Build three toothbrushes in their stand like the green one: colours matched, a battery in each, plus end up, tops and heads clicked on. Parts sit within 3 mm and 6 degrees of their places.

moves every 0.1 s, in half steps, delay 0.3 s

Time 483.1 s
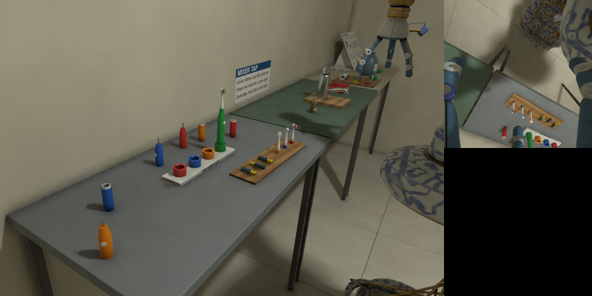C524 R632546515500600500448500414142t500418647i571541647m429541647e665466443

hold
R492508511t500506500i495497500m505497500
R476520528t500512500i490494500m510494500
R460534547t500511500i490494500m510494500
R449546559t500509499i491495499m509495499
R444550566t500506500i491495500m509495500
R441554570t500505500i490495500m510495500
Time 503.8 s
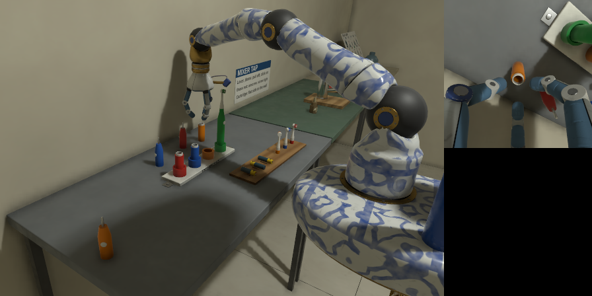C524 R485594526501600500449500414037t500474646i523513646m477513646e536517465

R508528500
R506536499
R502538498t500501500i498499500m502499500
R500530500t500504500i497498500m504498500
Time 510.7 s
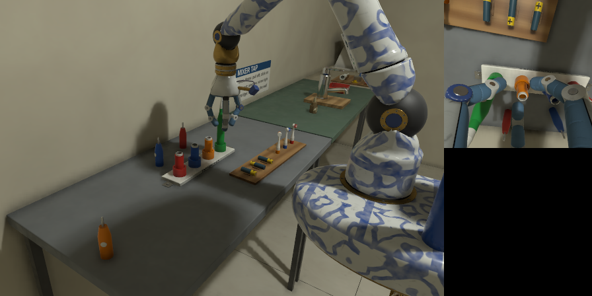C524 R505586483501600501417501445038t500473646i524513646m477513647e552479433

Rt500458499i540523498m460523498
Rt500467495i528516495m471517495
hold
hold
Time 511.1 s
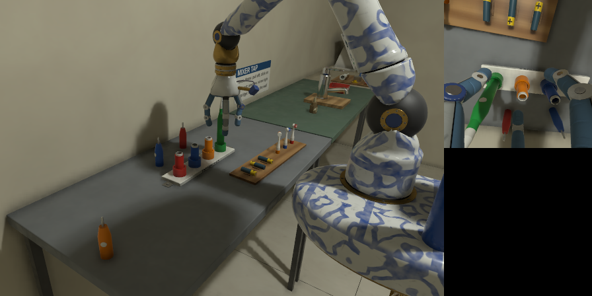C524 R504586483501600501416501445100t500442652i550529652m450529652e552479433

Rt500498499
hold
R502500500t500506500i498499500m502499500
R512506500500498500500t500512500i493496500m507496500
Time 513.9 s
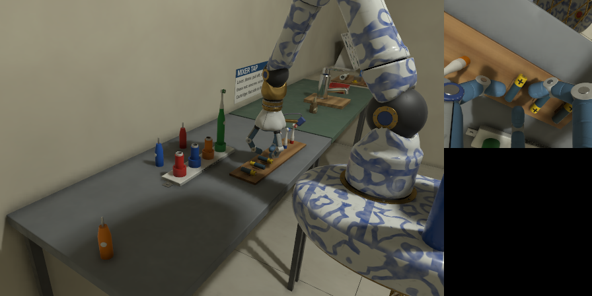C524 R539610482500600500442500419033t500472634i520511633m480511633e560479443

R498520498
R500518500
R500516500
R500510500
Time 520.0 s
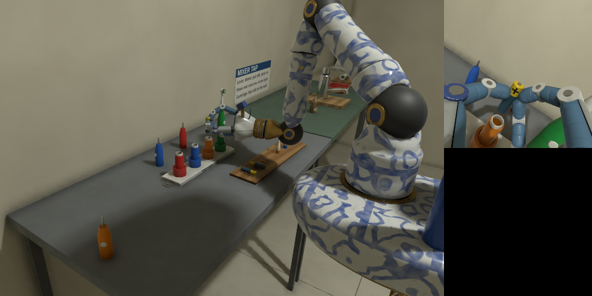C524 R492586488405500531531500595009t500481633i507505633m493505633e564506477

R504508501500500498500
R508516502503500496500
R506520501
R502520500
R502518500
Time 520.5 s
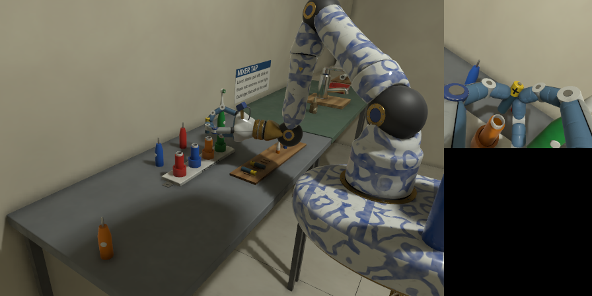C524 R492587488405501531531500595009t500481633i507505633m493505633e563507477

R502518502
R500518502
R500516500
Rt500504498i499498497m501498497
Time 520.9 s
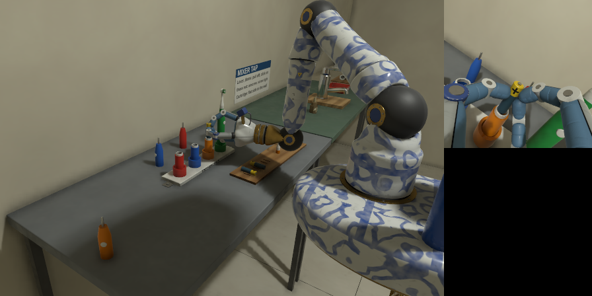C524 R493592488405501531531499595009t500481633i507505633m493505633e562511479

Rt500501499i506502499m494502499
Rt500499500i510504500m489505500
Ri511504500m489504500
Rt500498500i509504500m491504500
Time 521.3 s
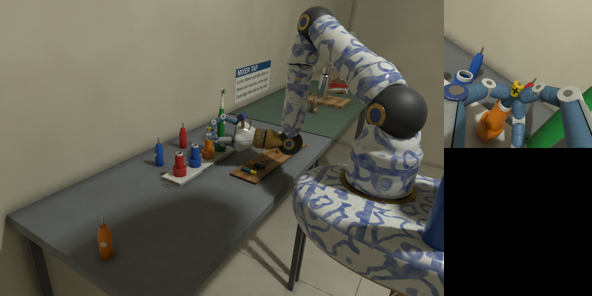C524 R493595488405501531531499595009t500481633i507506633m493505633e562514481

Rt500499500i503502500m497502500
hold
hold
hold
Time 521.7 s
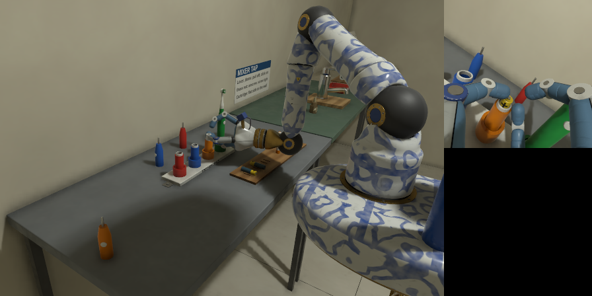C524 R493595488405501531531499595024t500480633i518510632m483510632e562514481

Rm500499500
hold
R500496500
R500480500
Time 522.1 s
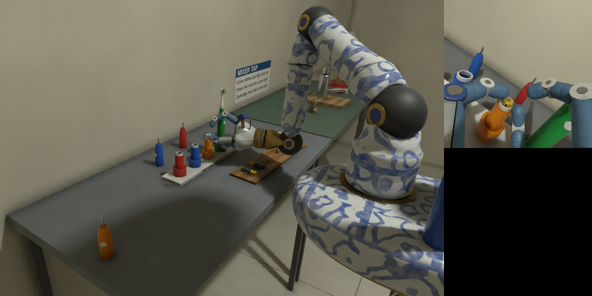C524 R493595488405501531531499595026t500479633i518511632m482511632e562514481

R502466498t500497500i502501500m498502500
R509466494497496493500
R521472488493490486500t500498500
R537474477484484476500
R551478469478480467500
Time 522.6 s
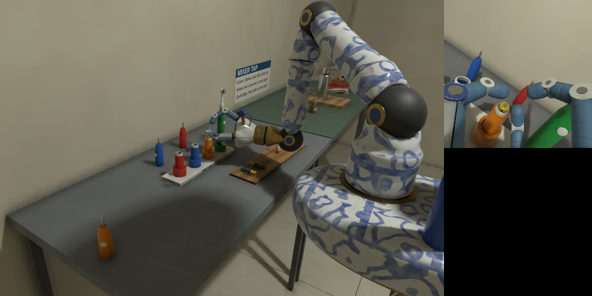C524 R493591488405501531531499595027t500479633i518511632m482510632e563510479

R558482467473480462500
R560488467469482459500
R557496471466488458500
R554504476462496458500
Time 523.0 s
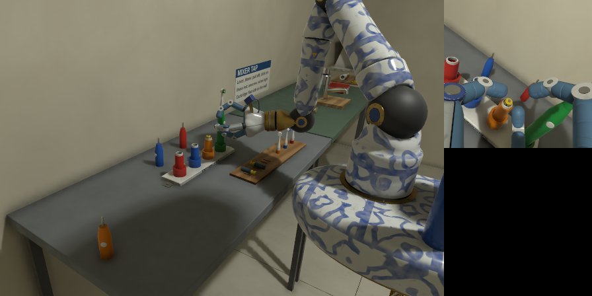C524 R500586483404519520521505598031t500476633i520512632m480512632e569493468

R546510483459502459500
R539514487461508462500
R532520492462516464500
R528522493462520464500
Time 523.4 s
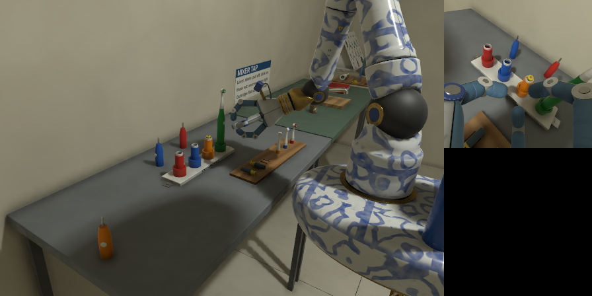C524 R512586476413549503517524595031t500477633i520512632m480512632e577478451

R525524497464524464500
R523526498468528465500
R518526500470532465500
R516526501472536466500
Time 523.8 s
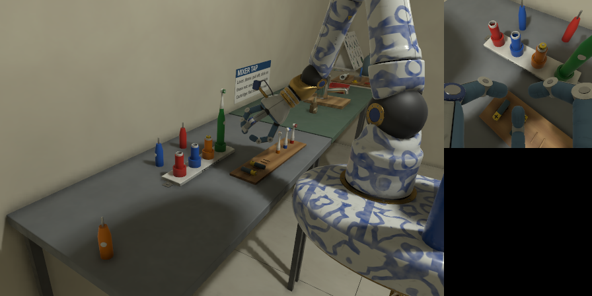C524 R520590474428569494535544583031t500477633i520512632m480512632e578474444

R512526500476538467500
R510524500480540467500
R509524498484542466500
R509522498491542465500
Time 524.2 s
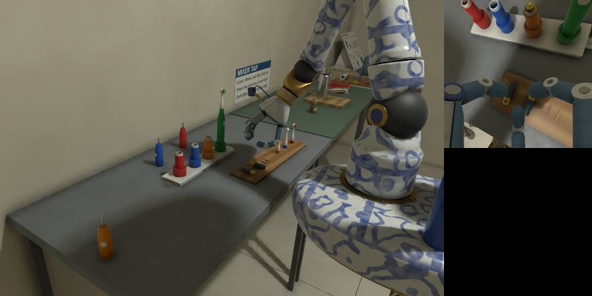C524 R525596474446584491564548561031t500477633i520512632m480512632e575474442

R506522499495544464500
R502522498497544465500
R501522496499544465500
R500522498503542466500
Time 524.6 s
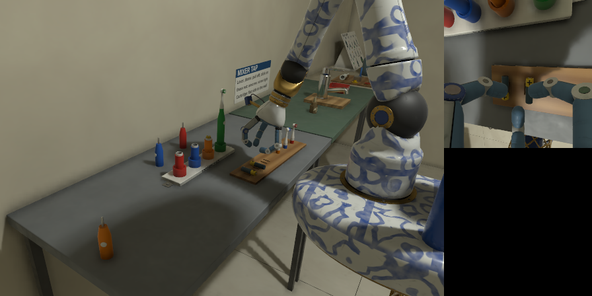C524 R528602474465594494588535533031t500477633i520512632m480512632e569474439

R500524498502534470500
R500524500501526476500
R500516500499516485500
hold
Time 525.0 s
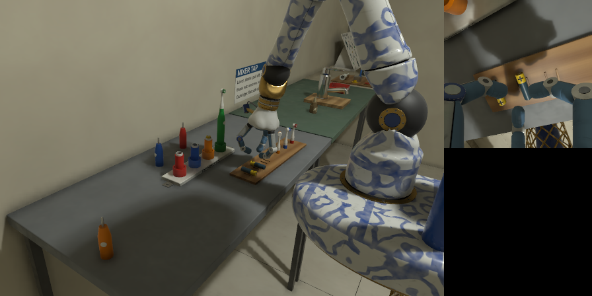C524 R529607473489599500599511502031t500477633i520512632m480512632e556477433

hold
hold
R496508497
R495518495
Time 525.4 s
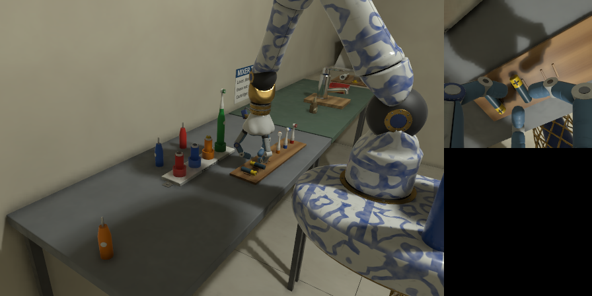C524 R530610473500600500599499490031t500477633i520512632m480512632e547481430

R497520495
R498518498
R500516500
R500512500
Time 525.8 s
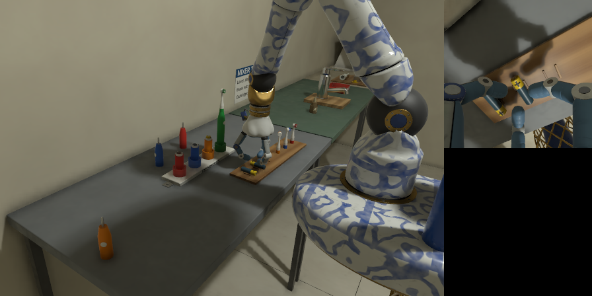C524 R529612473500600500599500490031t500477633i520512632m480512632e546482431

R500506500
R500502500
hold
Rt500504500i498499500m502499500
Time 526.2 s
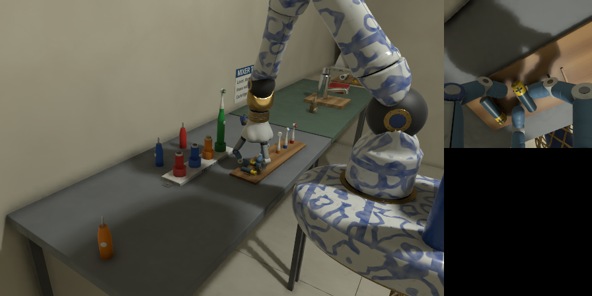C524 R529616473500600500599500490031t500477633i520512632m480512632e544483433

Rt500506500i496498500m504497500
hold
Rt500504500i496498500m504497500
Rt500503500i496498500m504498500
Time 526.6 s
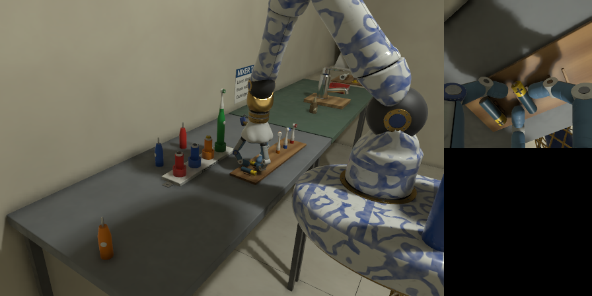C524 R529616473500600500599500490029t500478633i519511632m481512632e544484433

Rt500503500i496498500m504498500
Rt500504500i499499500m504498500
Rt500499500i501500500m505498500
Rm505498500
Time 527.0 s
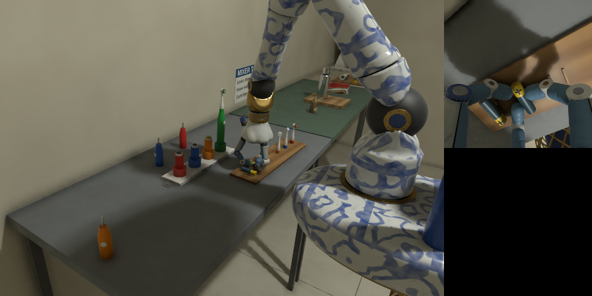C524 R529616473500600500599500490018t500484633i515509632m485508633e544484433

Rm505498499
Rm505497499
Rt500501499m501500499
Rt500503498i496498498m504499497
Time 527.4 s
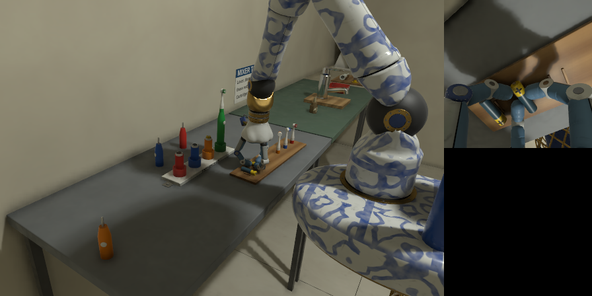C524 R529616473500600500599500490017t500483633i516509633m488506633e544483433

Rt500504498i494497497m505498496
hold
hold
hold
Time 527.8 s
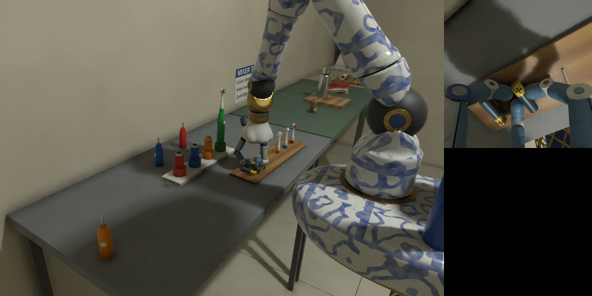C524 R529616473500600500599500490015t500484632i516509633m490505633e544483433

hold
R500482500502502502500
R500462500507502507500
R492444500517502518500
R481436504527504528500
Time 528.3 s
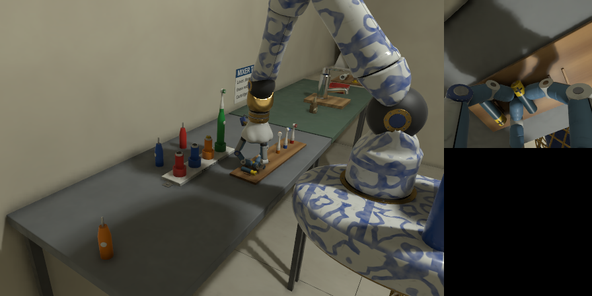C524 R529616473500600500599500490013t500486632i516509633m490503632e544484433

R464430509534506533500
R449432512540508535500
R434434511542508535500
R427438508544508535500
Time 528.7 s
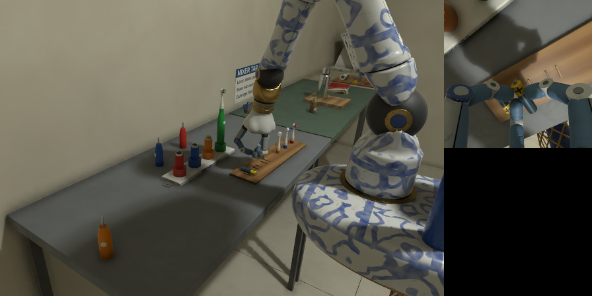C524 R526605473488599512598513489013t500486632i516509633m490503632e555475426

R422442503544508535500
R420444500544508535500e480504480
R420456494542506537500
R419470486539504540500
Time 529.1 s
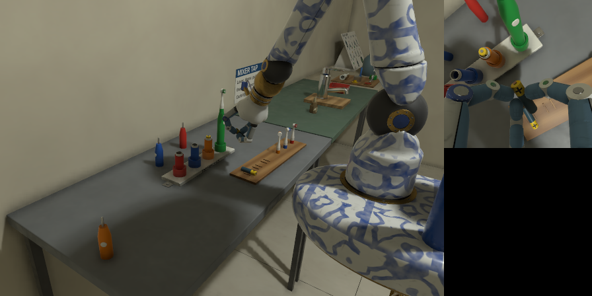C524 R513591477466584542591541492013t500486632i516509633m490503632e566470420

R425490479536500546500
R431506476533496547500
R444522474533494549500
R458534477531494547500
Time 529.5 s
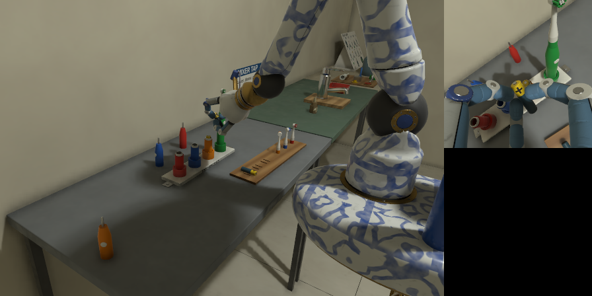C524 R496581477450557566577564503013t500486632i516509633m490503632e558472416

R471538484528496542500
R485536491524498533500
R496526497516500520500
hold
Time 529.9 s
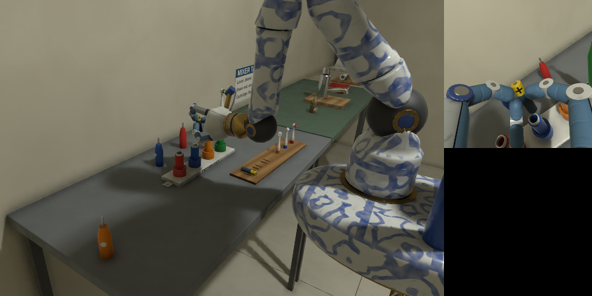C524 R483582472435519574551583523013t500486632i516509633m490503632e531490417

hold
hold
R502510500502500500500
R504520501504500501500e483530494
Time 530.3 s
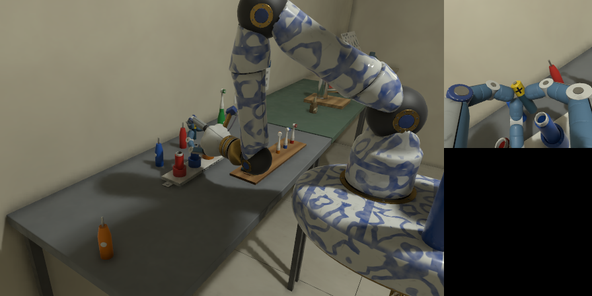C524 R481587471433500574537587533013t500486632i516509633m490503632e518506416

R504522501504500501500
R502520500
R502520502
R502518502
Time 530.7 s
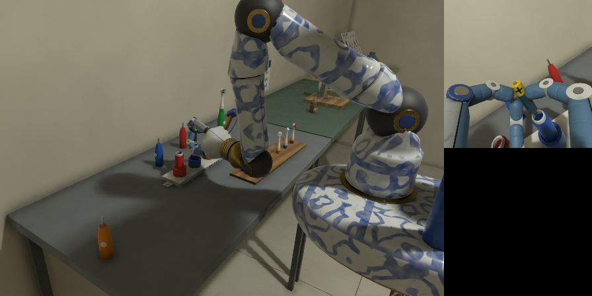C524 R481589471433499574537586534013t500486632i516509633m490503632e517509416

R500516500
R500514500i496498498m503500498
Rt500500499i499499499m501500499
Rt500499500i501500500m499500500
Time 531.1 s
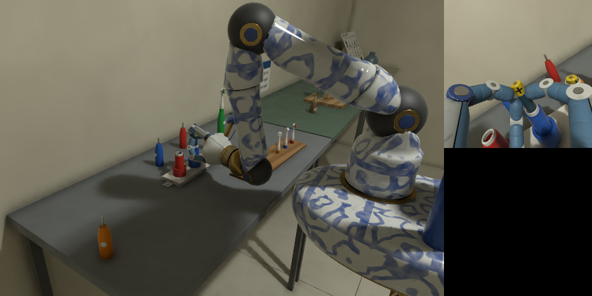C524 R482593472433498574537586535013t500486632i516509633m490503632e514514416

Rt500498500i501501500m499501500
Rt500498500i502501500m498502500
Rt500497500i502502500m497502500
Rt500496500i503502500m493505500
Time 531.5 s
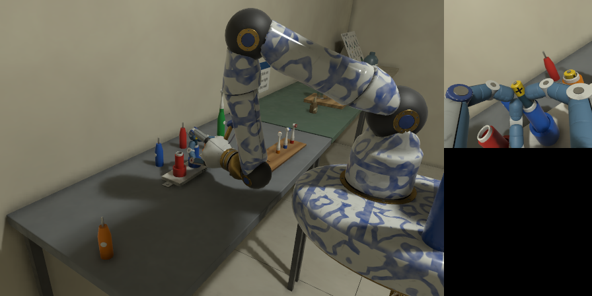C524 R482595471433498574537586535013t500485631i517509633m490503632e513516416

Rt500496501i501501500m494505500
Ri499500500m495505501
R500496500
R500480500i499499500
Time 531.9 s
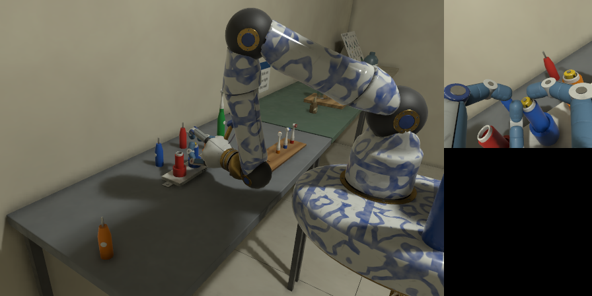C524 R482595471433498574537586535020t500482631i519511633m487505632e513516416

R500462500498500498500t500498500i501501500m498502500
R504456501487500485500t500497500i502501500m497502500
R508460500471500470500
R516464499462500464500m499501500
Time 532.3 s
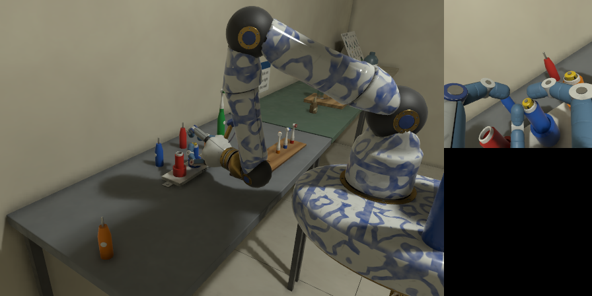C524 R482593471433498574537586535025t500480632i518511633m482510633e514514416

R525468497459500461500
R534476495459502461500
R544482497456502463500
R553490498456494463500
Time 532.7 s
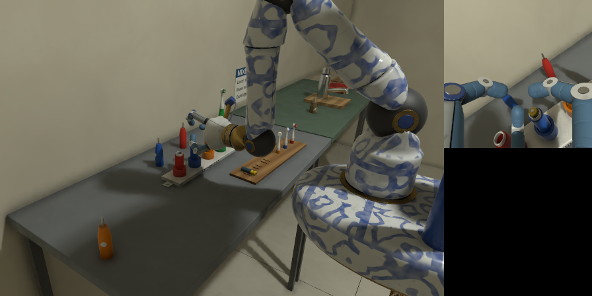C524 R484585471435523573552583520031t500477632i520512633m480511633e531490417

R564500498458488463500
R572514496460482463500
R577528493462478464500
R582544490463482460500
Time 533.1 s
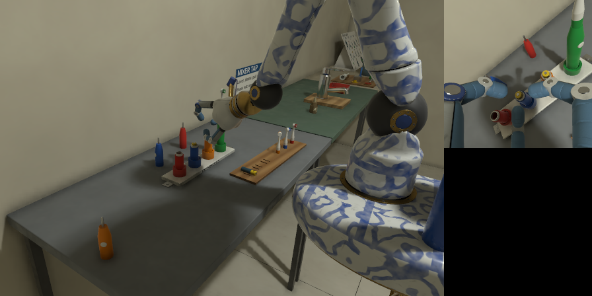C524 R493583470446559559573569497031t500477632i520512633m480512633e559472417

R581554484464488456500
R572564478467492453500
R562570478469496453500
R544570482472498458500e425530536
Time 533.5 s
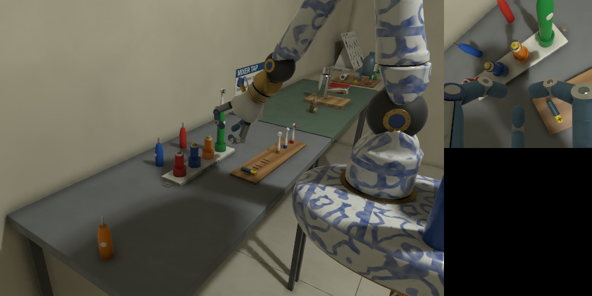C524 R509589468459585533589546493031t500477632i520512633m480512633e572468419

R529564489476498465500
R515550495482498476500
R505534497487498485500
R500518498
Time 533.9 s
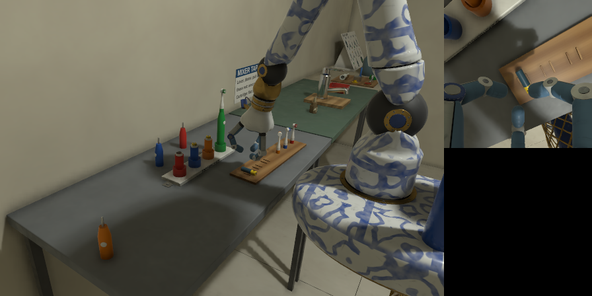C524 R523603462487599510599514490031t500477632i520512633m480512633e562472424

hold
hold
hold
R498512500500502500500
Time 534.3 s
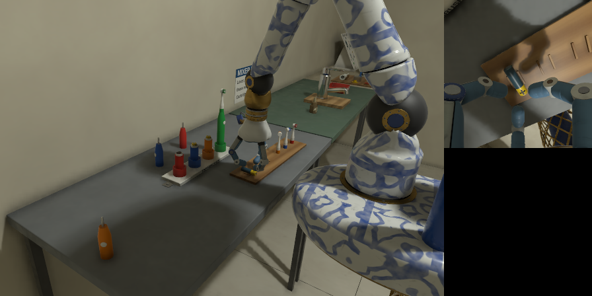C524 R525611461500600500600500491031t500477632i520512633m480512633e552478430

R495524497
R494524499500502500500
R498520500
hold
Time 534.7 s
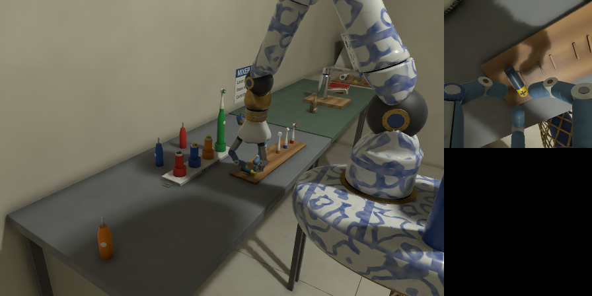C524 R525612461500600500600500490031t500477632i520512633m480512633e551478430

hold
R500500500
Rt500505500i496497500m505497500
hold
